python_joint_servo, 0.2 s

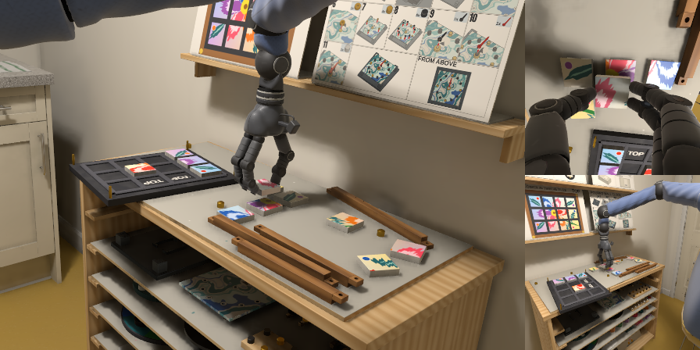R joints 109 41 -120 104 -70 10 -14, 761 -276 68, -2 1 -100, -96 27 2, 53, tips 0 -39 176, 15 37 178, -15 37 178. Torso joints 641. Base. Camera -245 -902 493, 80 50 -33, 55 -83 7
arm.servo_j([1.895, 0.722, -2.099, 1.807, -1.217, 0.176, -0.251])
arm.gripper.move(0.053)
arm.move_thumb(0.000, -0.039, 0.176)
arm.move_index(0.015, 0.037, 0.178)
arm.move_middle(-0.015, 0.037, 0.178)
torso.move(0.641)
base.move(0.000, 0.000, 0.000)

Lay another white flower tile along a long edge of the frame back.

arm.servo_j([1.877, 0.665, -2.064, 1.852, -1.220, 0.179, -0.121])
arm.gripper.move(0.038)
arm.move_thumb(0.000, -0.027, 0.174)
arm.move_index(0.015, 0.028, 0.177)
arm.move_middle(-0.015, 0.029, 0.177)
torso.move(0.642)
